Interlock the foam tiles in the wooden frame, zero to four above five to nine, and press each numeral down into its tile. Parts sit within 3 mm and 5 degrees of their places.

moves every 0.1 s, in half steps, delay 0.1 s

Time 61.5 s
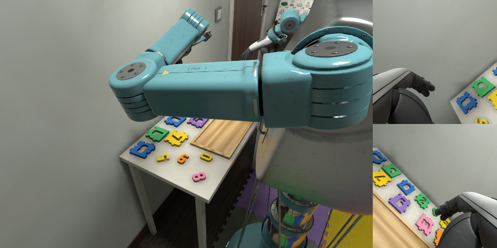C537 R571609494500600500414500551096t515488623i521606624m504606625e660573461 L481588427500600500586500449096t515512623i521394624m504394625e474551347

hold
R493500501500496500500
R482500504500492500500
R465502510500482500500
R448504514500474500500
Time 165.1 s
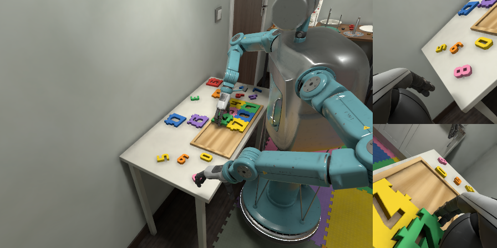C537 R537683499499600499443498418096t515483620i521600626m504589625e571613586 L514664373500600499584500446096t515512623i521394624m504394625e591587327

hold
Rm500499500
Rt501500500m500500501
Rt500499499i500501500m500501500
Rt500498499i500502500m500502500
Rt500497498i500503499m500503499
Rt500497498i500503499m500503500
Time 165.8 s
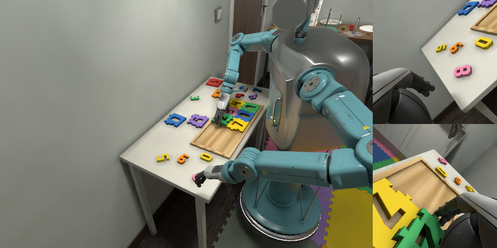C537 R537683499499600499443498418096t515481619i521601626m504591625e571613586 L514664373500600499584500446096t515512623i521394624m504394625e591587327

Rt498495497i500508497m500510500
Rt500498499i500507497m500514500
Rt500500501m500517497
Rt502503502i500503498
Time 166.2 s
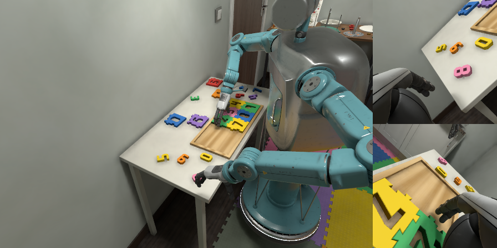C537 R537683499499600499443498418096t515477617i521608623m504602625e571613586 L514664373500600499584500446096t515512623i521394624m504394625e591587327

Rt500504502
Rt501505502
hold
Rt501502501
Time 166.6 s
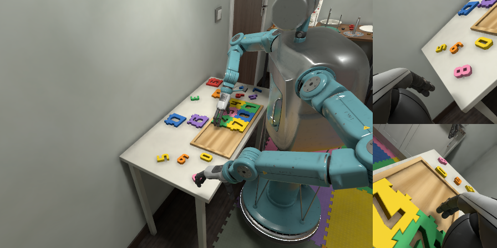C537 R537683499499600499443498418096t516482620i521610621m504611623e571613586 L514664373500600499584500446096t515512623i521394624m504394625e591587327

Rt499501500
R498500497t499500500
R497496492
R498494489
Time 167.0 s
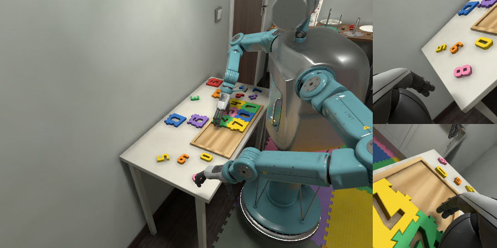C537 R536682499499600499443498418096t515483620i521611621m504611623e570614586 L514664373500600499584500446096t515512623i521394624m504394625e591587327

R498496489
R497502492
R498508497
R499510498
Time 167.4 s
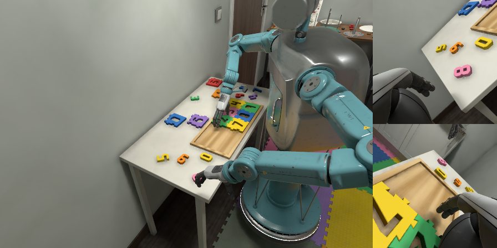C537 R536683497499600499443498418096t515483620i521611621m504611623e569615585 L514664373500600499584500446096t515512623i521394624m504394625e591587327

hold
R500498500
R501486502
R501476502e498482504
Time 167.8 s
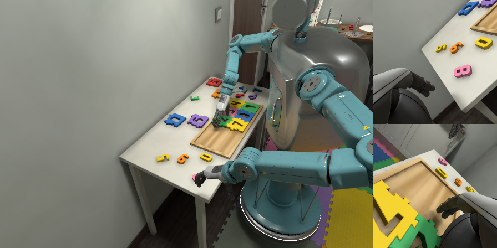C537 R536683497499600499443498418096t515483620i521611621m504611623e569615585 L514664373500600499584500446096t515512623i521394624m504394625e591587327

R500472500
R500478500
R500488500
hold
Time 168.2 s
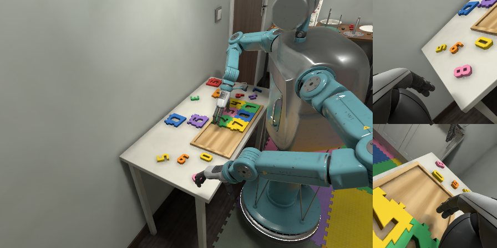C537 R536678497499600499443498418096t515483620i521611621m504611623e569611586 L514664373500600499584500446096t515512623i521394624m504394625e591587327

hold
hold
R489496502t500504503i500496503m500496503
R475490505t500506502i500497501m500498500
R455488511t500502501i500498501m500498501
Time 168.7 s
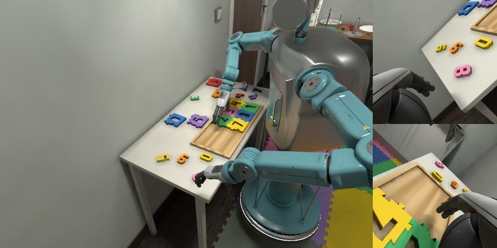C537 R535677497499600499443498418096t515483621i521610622m504611623e568611586 L514664373500600499584500446096t515512623i521394624m504394625e591587327

R435490518500498500500t500505501i500497501m500498500
R414498522500496500500t500511503i500493503m500495502
R401506526500496500500t500501501i500500501m500501500
R408514524500496500500t500504501i500497501m500499500
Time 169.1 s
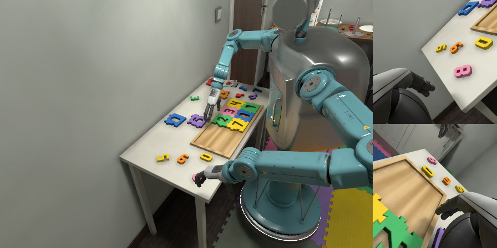C537 R519676501499600499445498416096t515492624i521604625m504606625e563606583 L514664373500600499584500446096t515512623i521394624m504394625e591587327

R424520520t500498500m500497501e467490476
R447520514500498500500t500496499i500502500m500500501
R468514510
R486508505
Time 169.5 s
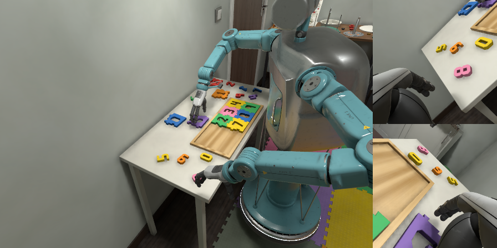C537 R505680505500600499447499415096t515489623i521604624m504606625e557605579 L514664373500600499584500446096t515512623i521394624m504394625e591587327

hold
hold
hold
hold
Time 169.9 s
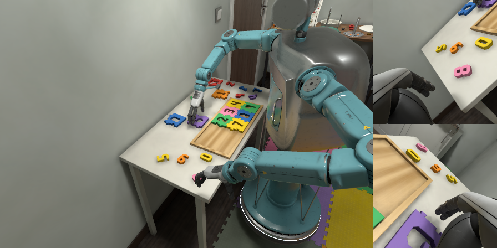C537 R503680505499600499447499415096t515487623i521606624m504607625e557605579 L514664373500600499584500446096t515512623i521394624m504394625e591587327

hold
R503502501
hold
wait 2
R500512500
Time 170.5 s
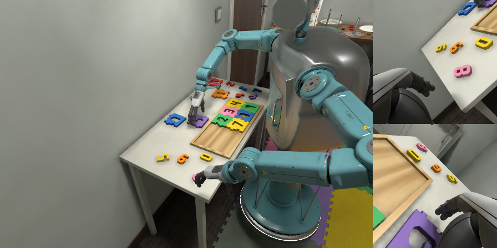C537 R504680505499600499447499415096t515487623i521606624m504607625e557605579 L514664373500600499584500446096t515512623i521394624m504394625e591587327

R498524501
R498526501
R500520500
hold
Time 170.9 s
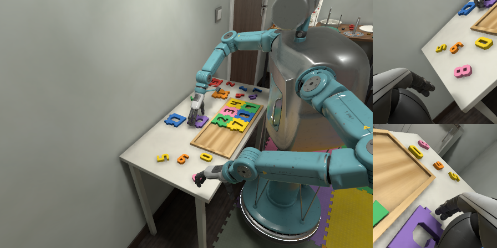C537 R504685506499600499447499415096t515487623i521606624m504607625e557607578 L514664373500600499584500446096t515512623i521394624m504394625e591587327

R500504500
hold
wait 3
R499498498
hold
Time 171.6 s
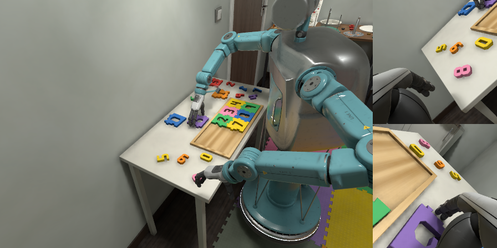C537 R504686506499600499447499415096t515487623i521606624m504607625e557608578 L514664373500600499584500446096t515512623i521394624m504394625e591587327

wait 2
Rt500505501i500497501m500494500
hold
Rt500504501i500497501
Rt500505501m500495500
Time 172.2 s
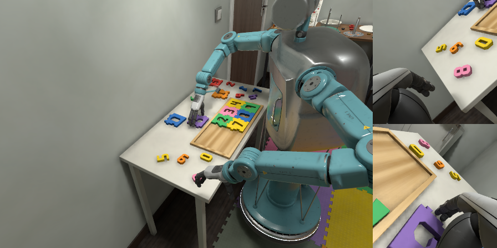C537 R504685505499600499447499415096t515491624i521605624m504603625e557608578 L514664373500600499584500446096t515512623i521394624m504394625e591587327

Rt500507501i500494501m500495500
Rt500506500i500493501m500495500
Rt500504500i500494500m500495500
Rt500499500i500499500m500499500
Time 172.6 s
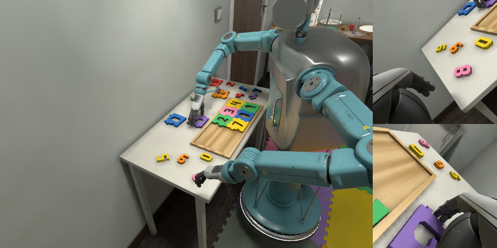C537 R504685505499600499447499415087t515496625i521599626m504598625e557608578 L514664373500600499584500446096t515512623i521394624m504394625e591587327

Rt500503501
hold
Rt500505500i500498500m500499500
Rm500498500
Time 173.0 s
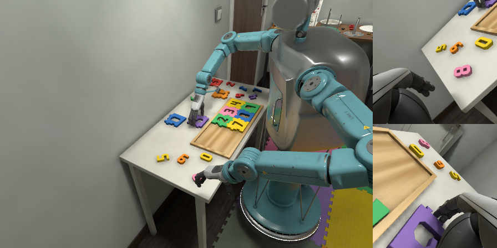C537 R504686505499600499447499415086t515497625i521598625m504598625e557608578 L514664373500600499584500446096t515512623i521394624m504394625e591587327

Rt500503500
hold
hold
R500476500
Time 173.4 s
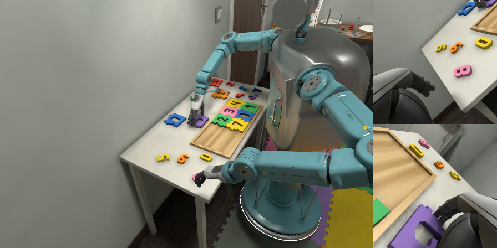C537 R504686505499600499447499415085t515497624i521597625m504597625e557608578 L514664373500600499584500446096t515512623i521394624m504394625e591587327

R502454499
R509448492
R520456484
R540470466t500503500i500498500m500497500
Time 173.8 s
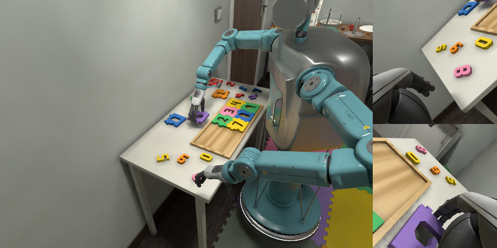C537 R505677504499600499447498415084t515498624i521597625m504597625e558605580 L514664373500600499584500446096t515512623i521394624m504394625e591587327

R557482449
R578492430
R594498417e483528478
R599504411
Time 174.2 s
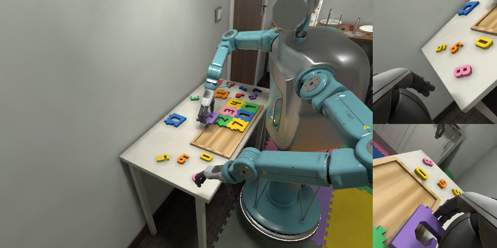C537 R519673492499600499447499415083t515498624i521596625m504596625e557606579 L514664373500600499584500446096t515512623i521394624m504394625e591587327

R598508412
R585512426499502498500
R566514441
R545514460
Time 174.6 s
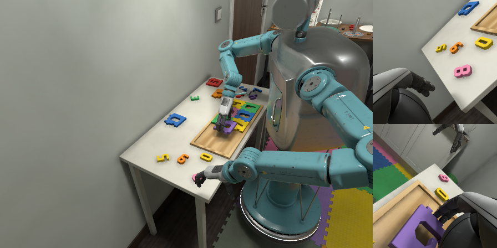C537 R538675475500600499446499416083t515498624i521596625m504596625e552617570 L514664373500600499584500446096t515512623i521394624m504394625e591587327

R528512477
R514506488
R505502497t499505501i500497501m500497500
hold
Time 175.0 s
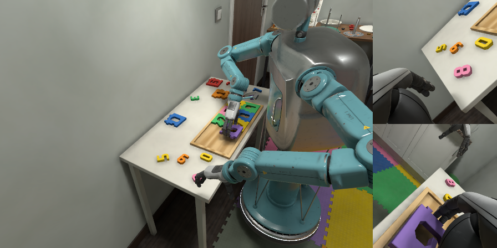C537 R543677470500600499446499416082t515499624i521596625m504596625e551623565 L514664373500600499584500446096t515512623i521394624m504394625e591587327

hold
R500500500
hold
R497504499
R497510499500502500500
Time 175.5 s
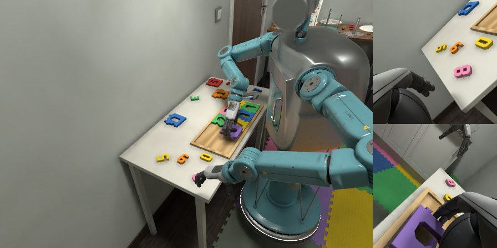C537 R543677470500600499446499416081t515500625i521595626m504595625e551623565 L514664373500600499584500446096t515512623i521394624m504394625e591587327

R497516499e498504497
R498518501500502500500
R498516501
R500512500
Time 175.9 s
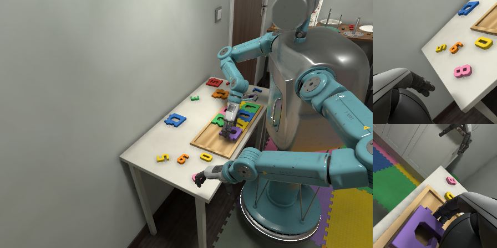C537 R543680470500600499445499416080t515500625i521595626m504595625e551624564 L514664373500600499584500446096t515512623i521394624m504394625e591587327

R500506500
R500504500
hold
hold
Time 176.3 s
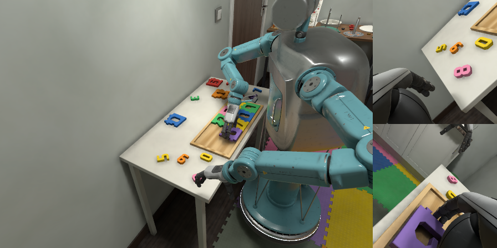C537 R543682470500600499445499417080t515500625i521595626m504595625e551625564 L514664373500600499584500446096t515512623i521394624m504394625e591587327

hold
Rt501501500i500499500m500499500
Rt500499500i500501500m500501500
hold
Rt500498500i500502500m500502500
Rt500498500i500502500m500503500
Rt500497500i500503500m500503500
Rt500493499i500504500m500506500
